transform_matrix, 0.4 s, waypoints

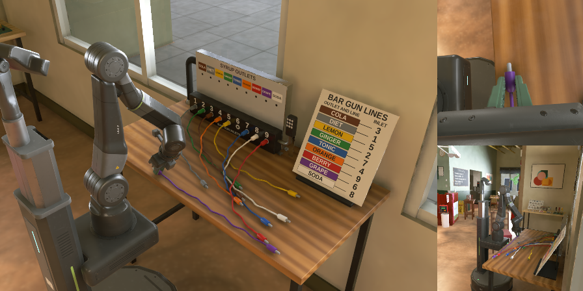R 308 31 26, 1 50 -87, 100 -1 0, 16. Base. Camera -513 -1095 1061, 59 58 -56, 70 -72 0
matrix: 0.007 1.000 0.006 0.308 0.866 -0.009 0.499 0.031 0.499 0.001 -0.866 0.026; gripper: 0.016
base: 0.000 0.000 0.000

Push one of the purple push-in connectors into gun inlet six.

matrix: 0.150 0.984 0.096 0.338 0.851 -0.178 0.495 0.029 0.504 0.008 -0.864 0.080; gripper: 0.000
